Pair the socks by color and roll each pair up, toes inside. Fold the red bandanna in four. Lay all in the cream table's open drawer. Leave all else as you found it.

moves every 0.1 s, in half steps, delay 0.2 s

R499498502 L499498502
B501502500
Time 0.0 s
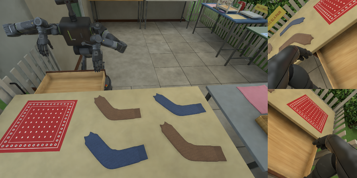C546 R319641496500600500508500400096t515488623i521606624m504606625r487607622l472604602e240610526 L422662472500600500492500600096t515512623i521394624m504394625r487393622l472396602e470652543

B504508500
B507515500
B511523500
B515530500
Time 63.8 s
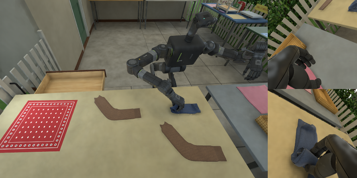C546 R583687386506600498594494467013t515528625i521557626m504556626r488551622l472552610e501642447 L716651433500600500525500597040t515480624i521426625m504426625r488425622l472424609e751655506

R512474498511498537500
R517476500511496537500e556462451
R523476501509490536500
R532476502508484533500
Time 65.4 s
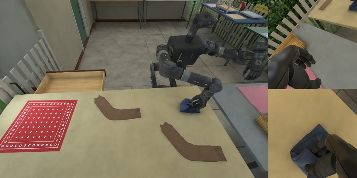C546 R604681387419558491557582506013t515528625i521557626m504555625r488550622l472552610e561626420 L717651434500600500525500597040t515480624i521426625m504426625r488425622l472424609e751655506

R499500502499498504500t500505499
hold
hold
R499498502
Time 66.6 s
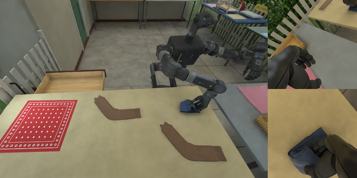C546 R606682387416553488552585507032t515523625i521571626m504570625r487570623l473568610e565626420 L716651434500600500525500597040t515480624i521426625m504426625r488425622l472424609e751655506

Rl500504500
R506496502501500498500m501502500
R519494506
R532490506501500496500
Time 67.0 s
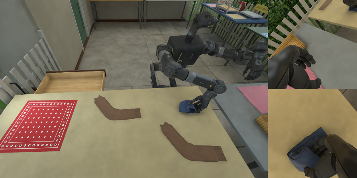C546 R606682387416553488552585507035t515522624i521572626m504572625r488572622l473574609e565626420 L716651434500600500525500597040t515480624i521426625m504426625r488425622l472424609e751655506

R534488507500500496500
R526474506501500487500m500499500
R509450504503500475500
R496434500503500465500e449470503
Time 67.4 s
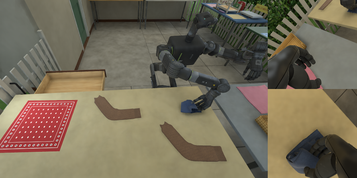C546 R613679388418557488556582508036t515522624i521572626m505572625r488572622l472574609e569626420 L717651434500600500525500597040t515480624i521426625m504426625r488425622l472424609e751655506

R485432500505500461500
R479442498505500459500
R473462498505500459500
R467476497507500462500
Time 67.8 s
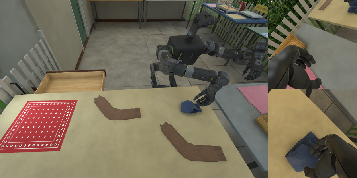C546 R612667388437577491576564511035t515522624i521572626m505572625r488572622l472574609e556621421 L716651434500600500526500597040t515480624i521426625m504426625r488425622l472424609e751655506

R463480496507502462500
R463480496505502459500
R465480497505500459500
R458486492505500459500
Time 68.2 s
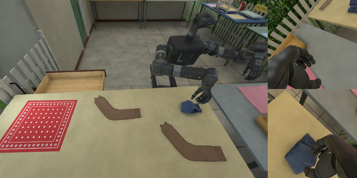C546 R606663387461592494591539513035t515522624i521572626m505572625r488572622l472574609e540625423 L716651434500600500525500597040t515480624i521426625m504426625r488425622l472424609e751655506

R446494483505504461500e430530526
R437500475505508461500e430532530
R436502472503508460500e436536531
R436504472503508460500
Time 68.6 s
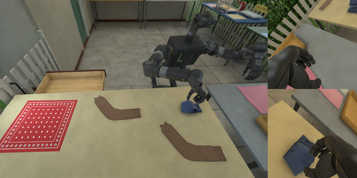C546 R597662384489599498599512511035t515522624i521572626m505572625r488572622l472574609e525632428 L716651434500600500525500597040t515480624i521426625m504426625r488425622l472424609e751655506

R437502475505506461500
R452500481504504469500
R474500490
R494500500
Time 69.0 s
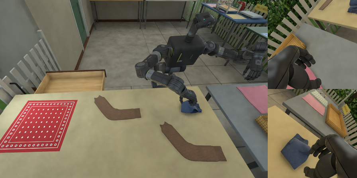C546 R586663378516599501599484507035t515522624i521572626m505572625r488572622l472574609e515640434 L716651434500600500525500597040t515480624i521426625m504426625r488425622l472424609e751655506

R503498503500500500500
hold
R500500504500502500500t500498500i500503500m499503500r500503500l500503500
R514516514501506498500t500492500i500508500m499509500r500508500l500509500
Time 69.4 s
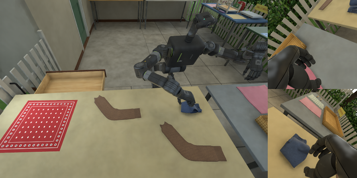C546 R586663378517598501598483506035t515522624i521572626m505572625r488572622l472574609e514640435 L716651434500600500525500597040t515480624i521426625m504426625r488425622l472424609e751655506

R526534526500510496500t500487500i500513500m500514500r500513500l500514500
R532542532500512496500t500483500i500516500m500516500r500516500l501513499
R533540530500514496500t500486500i500514500m500513500r500514500l501509498
R533540530500514496500t500491500l500506498e483512517
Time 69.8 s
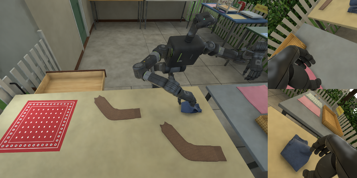C546 R590669382519598500598481500061t515509625i521585626m504585625r487585622l472589609e511644437 L716651434500600500525500597040t515480624i521426625m504426625r488425622l472424609e751655506

R531542530500512496500
R523540522500508496500
R515536512
R507532505501502498500
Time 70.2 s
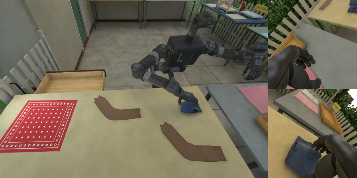C546 R597678387522598498597478492078t515500625i521593626m504593625r487594622l472594607e508646440 L716651434500600500525500597040t515480624i521426625m504426625r488425622l472424609e751655506

R503532503
R504532501
R504528501
R502518501
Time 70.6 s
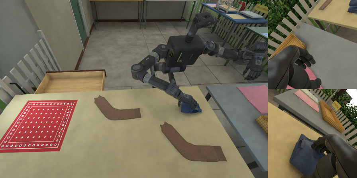C546 R598685388522597498597478491078t515500625i521593626m504593625r487594622l472594607e508650441 L716651434500600500525500597040t515480624i521426625m504426625r488425622l472424609e751655506

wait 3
Ri500500499m500501500
hold
Rt500502500i500499500m500497500r500497500l500498501
Rt500508500i500493500m500491500r500492500l500492502
Rt500512500i500487500m500488500r500488500l500489502
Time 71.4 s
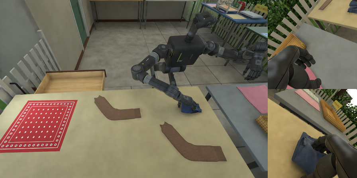C546 R599687388522597498597477491078t515500624i521594625m504593625r487594622l472594607e508651441 L716651434500600500525500597040t515480624i521426625m504426625r488425622l472424609e751655506

R499502502t500512500i500487500m500488500r500488500l500489501
Rt500511500i500487500m500488500r500488500l500489500
Rt500510500i500488500m500488500r500488500l500489500
Rt500509500i500488500m500488500r500488500l500490500
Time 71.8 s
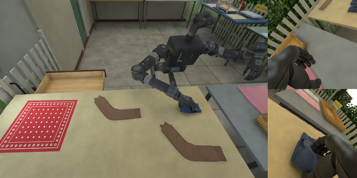C546 R599687388523597498597477491051t515513625i521580625m504579625r487579622l472580610e508651441 L716651434500600500525500597040t515480624i521426625m504426625r488425622l472424609e751655506

Rt500510500i500488500m500488500r500488500l500489500
Rt500510500i500488500m500489500r500492500l500495500
Rt500511500i500494500m500494500r500494500l500494500
Rt500505500i500494500m500495500r500496499
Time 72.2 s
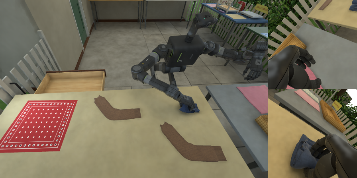C546 R599687388523597498597477491030t515523625i521568626m504568626r487567622l472567610e508651441 L716651434500600500525500597040t515480624i521426625m504426625r488425622l472424609e751655506

Rt500507499m500498499
Rt500507498i500494499m500496499r500493499l500495500
Rt500516496i500490497m501494498r500492500l500494500
Rt501521493i499487495m501492497
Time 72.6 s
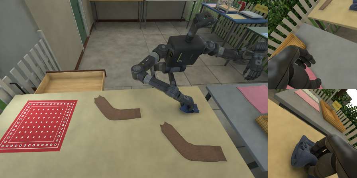C546 R599687388523597498597477491022t516528625i521564627m504564626r487562622l472562610e508651441 L716651434500600500525500597040t515480624i521426625m504426625r488425622l472424609e751655506

Rt501519494i499488496m500494498
Rt501515495
R497506501i500490497
hold
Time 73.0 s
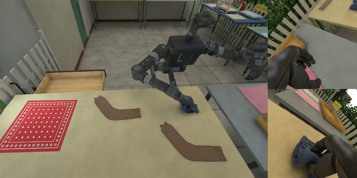C546 R599687388523597498597477492014t516533624i521562626m504562625r487559623l472558610e508651441 L716651434500600500525500597040t515480624i521426625m504426625r488425622l472424609e751655506

Rt500513496
R497508501t500512496i499491497
Rt500511497
Ri500491498
R497508501t500511497i500492498
Rt500511497
Rt500510497m501497499
R497508501t500509498i500493498
R497510501t500508498
hold
R499510502m500497500
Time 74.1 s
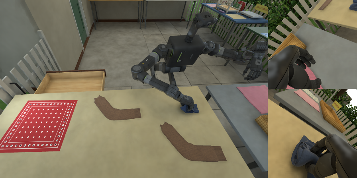C546 R599687388523597498597477491015t516531624i521562626m504561625r487558623l472557610e509651440 L716651434500600500525500597040t515480624i521426625m504426625r488425622l472424609e751655506

Rt499508498i499494498
hold
R497510501r501497499l500499500
Rt499507498i500495499m500498500
R497512501
R499512502
Rt499507499
Rt499506499i500496499m500499500
hold
R497514501
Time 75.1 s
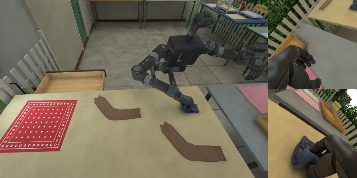C546 R600687388523597498597477491016t517530625i521561626m504560625r488557622l472557610e509651440 L716651434500600500525500597040t515480624i521426625m504426625r488425622l472424609e751655506

R499512502500500504500t499505499
R502506501503500514500i500497499
R504500500505500526500t499504499e523472475
R506492500504500534500
R506484500503500540500
R506480500505500541500r500498500
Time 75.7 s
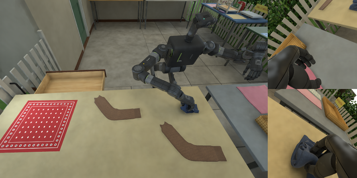C546 R600686387509600499599491491017t516528625i521561625m504560625r488556622l472557610e513646436 L716651434500600500525500597040t515480624i521426625m504426625r488425622l472424609e751655506

R508476501505500541500t499504499
R516474502503498540500i500498500
R525472503501496541500
R533472503502492539500e586450463
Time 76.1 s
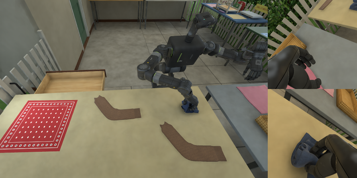C546 R601683387483599502598517491016t515529625i521561625m504560625r488555622l472557610e524638429 L716651433500600500525500597040t515480624i521426625m504426625r488425622l472424609e751655506

R542472502502490539500
R547472501500490539500l500499500
R548476504500490539500
R544492502500490539500
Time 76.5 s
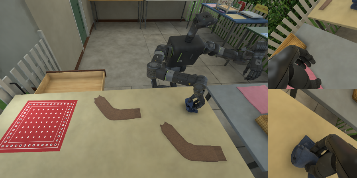C546 R609677388453588501588547498016t515530625i521561626m504560625r488555622l472556610e543629422 L716651434500600500525500597040t515480624i521426625m504426625r488425622l472424609e751655506

R542510504500490539500
R540522503498490538500
R542524504498490538500
R542528504498490538500
